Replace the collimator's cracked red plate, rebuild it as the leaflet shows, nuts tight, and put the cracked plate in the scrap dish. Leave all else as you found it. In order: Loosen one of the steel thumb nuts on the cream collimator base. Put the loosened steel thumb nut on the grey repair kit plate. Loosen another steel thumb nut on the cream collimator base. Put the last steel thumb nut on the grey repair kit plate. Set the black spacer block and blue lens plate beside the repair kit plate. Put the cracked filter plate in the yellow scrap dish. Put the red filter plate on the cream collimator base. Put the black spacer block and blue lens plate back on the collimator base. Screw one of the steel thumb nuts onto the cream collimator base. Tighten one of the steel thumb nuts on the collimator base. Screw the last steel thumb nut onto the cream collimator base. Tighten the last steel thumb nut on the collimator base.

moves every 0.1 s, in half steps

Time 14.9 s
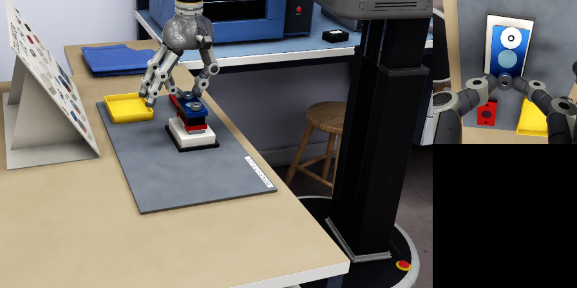C529 R488627550500600500413500451019t500478676i530598675m500520678r470595676e547485581

R500500500500394500500
R500500500500392500500
R500498500500392500500
R500498500500394500500
R500500500500394500500
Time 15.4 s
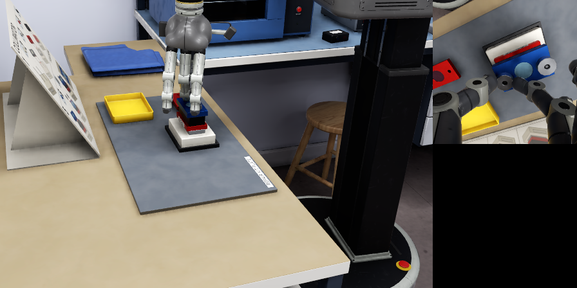C529 R488627550500600500499500400019t500478676i530595677m500520678r470595677e539483590

R500498500500392500500e478502527
R500498500500392500500
R502500501500394500500
R502500501500394500500
R500498500501392498500
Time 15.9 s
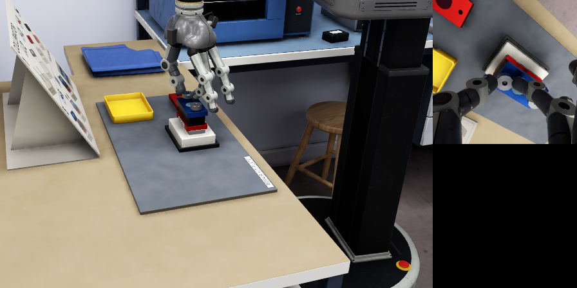C529 R488627550500600500586500449019t500478676i530595677m500520678r470595677e532484599

R500500500501400498500
R500500500500440500500
R502498501499480502500t500506498m500491497
Rt500502499m500497499
R500496500500510500500t500499500m500501500
